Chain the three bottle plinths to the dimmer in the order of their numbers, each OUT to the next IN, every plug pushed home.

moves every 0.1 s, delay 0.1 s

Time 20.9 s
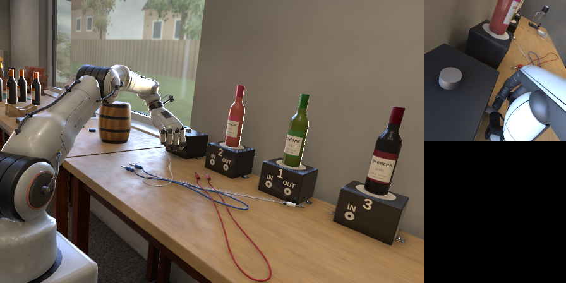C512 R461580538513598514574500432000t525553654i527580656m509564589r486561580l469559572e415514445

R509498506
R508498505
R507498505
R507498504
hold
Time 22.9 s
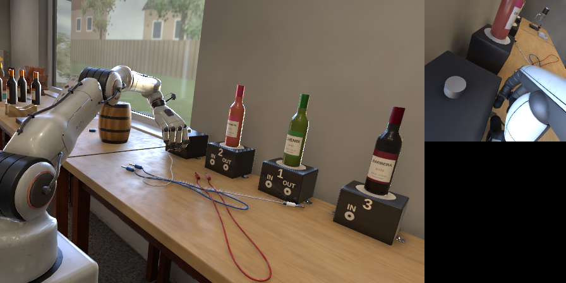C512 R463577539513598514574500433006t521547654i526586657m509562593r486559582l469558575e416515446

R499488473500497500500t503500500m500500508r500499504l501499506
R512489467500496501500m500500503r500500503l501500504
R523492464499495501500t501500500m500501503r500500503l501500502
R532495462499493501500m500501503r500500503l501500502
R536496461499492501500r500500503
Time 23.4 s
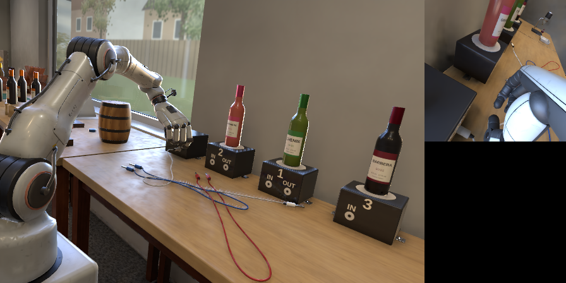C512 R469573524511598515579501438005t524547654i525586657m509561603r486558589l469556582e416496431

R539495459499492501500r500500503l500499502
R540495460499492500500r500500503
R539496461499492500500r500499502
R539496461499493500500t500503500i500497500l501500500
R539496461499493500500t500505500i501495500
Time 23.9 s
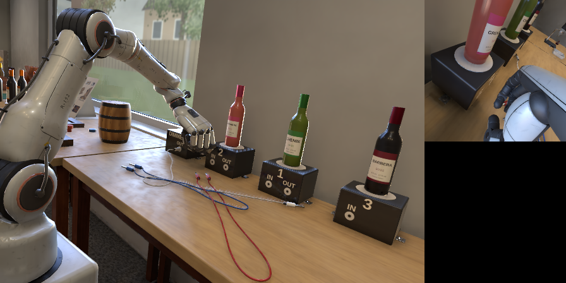C512 R490571504507599516588502452006t524547654i525586657m509562605r486557593l469555584e421484412

R539497461499492500500i501494500
R539499461499492499500t500503500i501494499
R540500461499492499500t500503500i500494500
R539501461500493500500i500495500
R538501461500493500500t500503500i500495500
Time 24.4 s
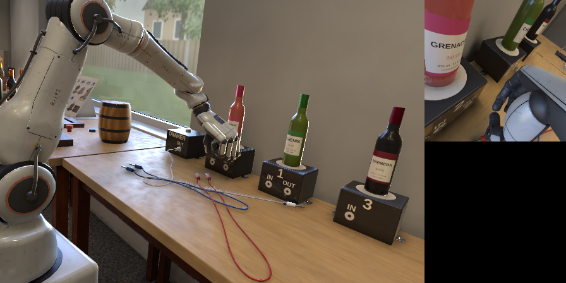C512 R512571484503599515594502466000t524553655i526578657m509562605r486557594l470555584e423478398

R539502461499492499500t500504500
R539505462499492499500t500504500
R538506462499493499500t500504500
R538508462499493499500t501502499i501497498m500500498r500500498l500500499
R535511466499493499500m500500496r500501496l500501497
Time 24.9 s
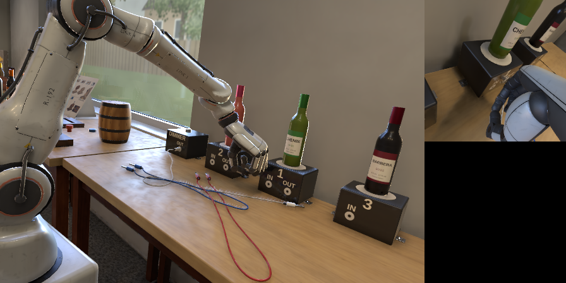C512 R533574464501599515598502480000t524557655i526575657m509562605r486557593l470555584e427477390

R528513473500495499500m500500495r500500496l501500496
R519514481500497499500i500497499m500500496r500500496l501501496
R512515488499498499500t500502499m500500496r500501497
R505512495r500501497l500501498
R501507499500500499500
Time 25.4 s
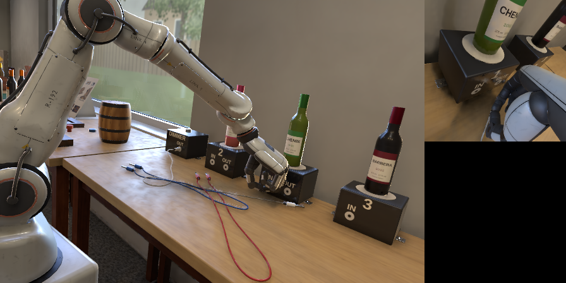C512 R545582453499599514599502488000t525557655i527574657m509562598r486558588l470557579e433478388

Rt500501499r499501499
Ri500498499
R499499500
hold
hold
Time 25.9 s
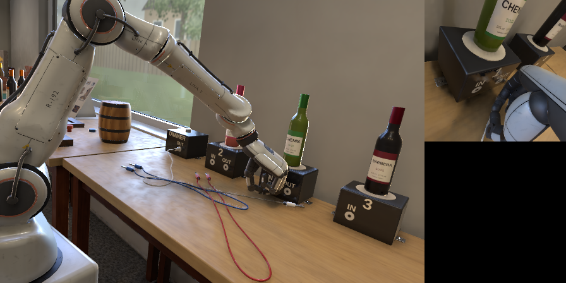C512 R545583453500599514599502488000t524556654i527574657m509562597r486558586l469557578e434478389

R499500500
R498502500m500500499
R497503500
R497502500i500499499
R497502500
R497502500
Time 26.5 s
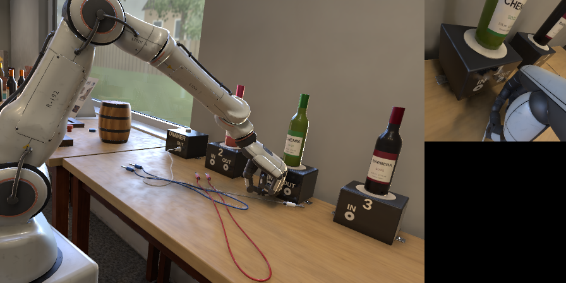C512 R545584453500599514599502488000t524556654i527574657m510562597r485558586l469557578e434478389

R498503500
R499503499
R499504499
R499504499
R500504499
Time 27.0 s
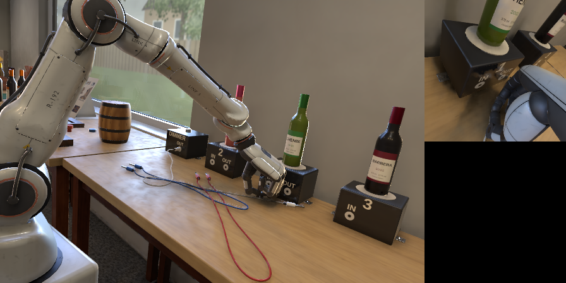C512 R544586454500599514599502488000t524556654i527574657m510562597r485558586l469557578e434479389

R500503499
R500504500t501510495i502491495m500500501
R499499500t503518490i504483489m500501499r500500499l501500499
Rt504523487i505479486m500501497r500501497l501501497
Rm500500496r500501496
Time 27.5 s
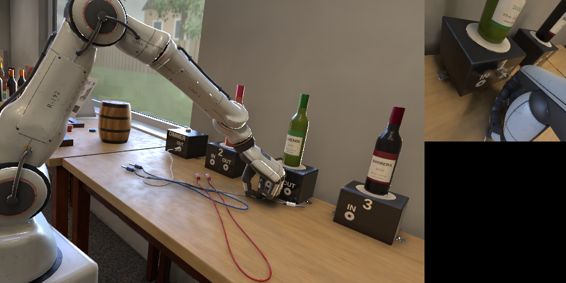C512 R544588453500599514599502488000t524557654i527571655m510562597r486558586l469557578e434479389

Rt504522488i504481488m500500496r500501496l500501497
Rm500501496r500501497l500501497
Rr500501497
Rm499501498r500502498l500501498
R500500499i504480487
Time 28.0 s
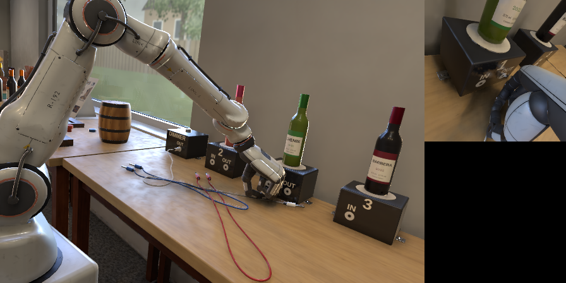C512 R544588454500599514599502488000t524557654i527571655m510564590r486560581l469559573e434479389

R499500499
R496500500m500500499
R491500501
R485500502
R481500502r499500499
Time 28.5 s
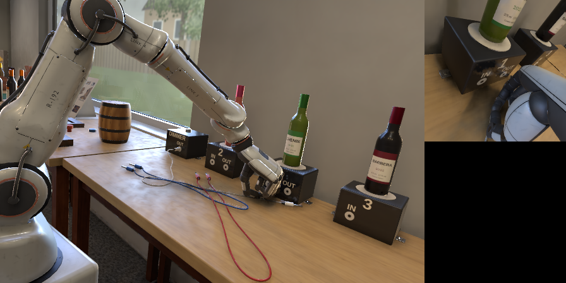C512 R542588454500599514599502488000t524557654i527571655m509564589r486561580l469559572e433478389

R479500502
R477500502
R477500502
R478500503
R478500503
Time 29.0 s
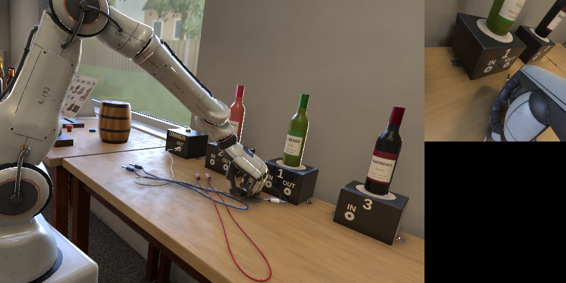C512 R530588455501599514599501488000t524557654i527571655m509564589r485561579l469559572e427476386

R479500502
R480500502
R484500502
R488500501
R494500500
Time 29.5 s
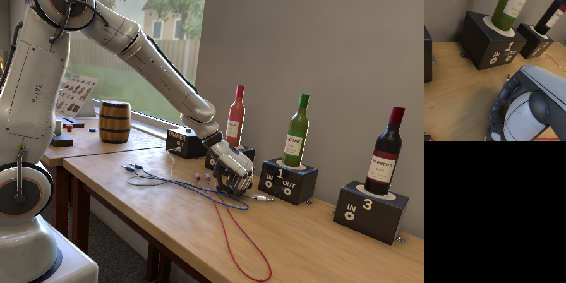C512 R520588456500599514599501488000t524557654i527571655m509564589r485561579l469559572e421474384

hold
R499500500
hold
hold
hold
R500497500t504520489i504483489m500500501r500500501l501499501
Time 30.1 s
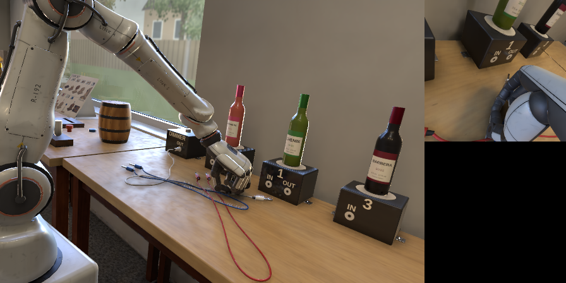C512 R519588456500599514599502488000t524557654i527571655m509564589r485561579l468559572e420474383

R500493499t502509495i501495495m500501505r500498506l502497503
R501489499500503500500t501496499i499508500m500498512r500497512l502497509
R503486499500506500500t501491501i498513502m500499509r500499508l501498507
R505485498501510499500r500499504l500499504
R506487497501514499500m500500503r500500503l500500502
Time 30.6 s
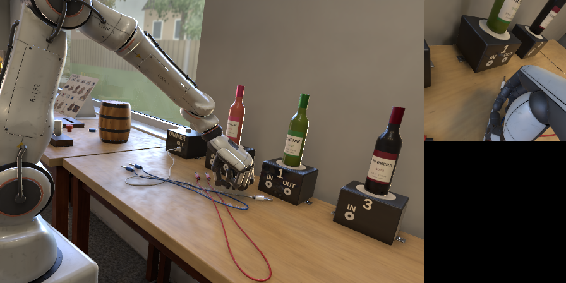C512 R520583456501599514598502482000t525552654i526581656m509562599r486558589l470556580e420474383

R508489497500516500500m500500503l500500502
R509491497500518500500m500500503r500500503l501500503
R510493497500518499500m500500503r500499502
R509494498500518499500l501500502
R509495498500518499500m500500503
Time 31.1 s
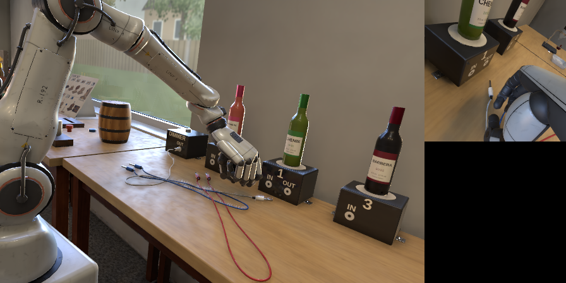C512 R525578454507599515588501452004t525548655i525585657m509562603r486557593l470556583e423475387

R509495497500518499500l500500501
R509497497501518500500
R509498497501518499500
R509498497500518499500
R508499497500518499500
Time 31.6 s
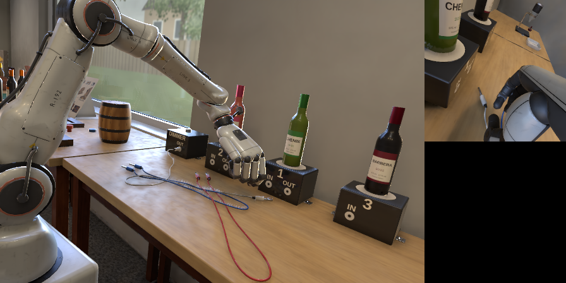C512 R531576453513598513566501425004t525548655i525585657m509562605r486557594l470556585e429478394

R509500497500518499500
R509501498500518499500
R509500498500518500500
R509500497500518500500
R509501497500518499500
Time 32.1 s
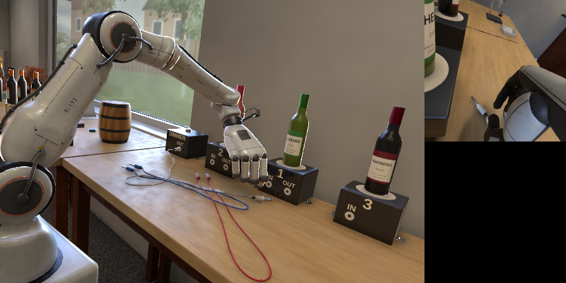C512 R536576452518598508536501407004t525548655i525585657m509562605r486557594l470556585e438485403

R509502498499517499500
R508504498499515499500
R507507498500513499500
R505510498500509499500
R502512499500505500500
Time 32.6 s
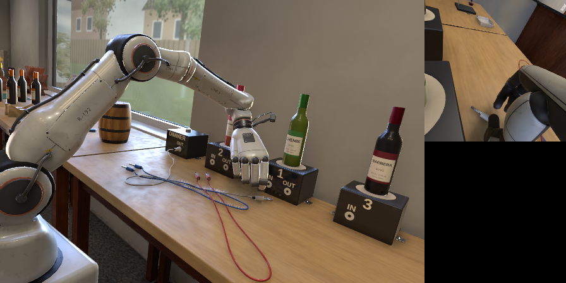C512 R541579451521598502508500400004t525548655i525585657m509562605r486557594l470556585e448493411

R500510499
R500506499
R500502499
hold
hold
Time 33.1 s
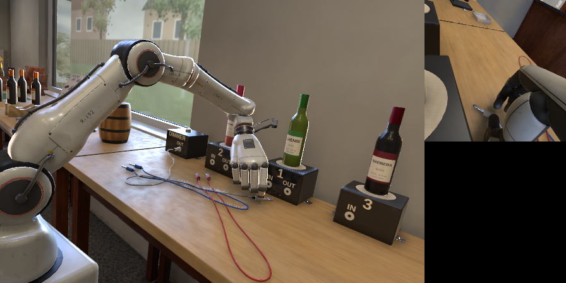C512 R541583451520598501505500400004t525548655i525585657m509562605r486557594l470556585e450496412

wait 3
R499500500
hold
hold
R499499499
hold
hold
R499501500
R499503500
